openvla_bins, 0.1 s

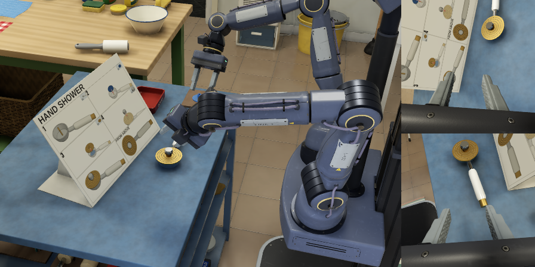R 3 -149 1704, -28 96 -3, -89 -25 38, 53. L -75 8 1330, -45 26 85, 75 63 21, 42. Base. Camera 1030, 1 -81 -59

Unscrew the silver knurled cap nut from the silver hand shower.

117 142 127 134 122 122 122 126 127 136 109 144 158 97 128 128 128
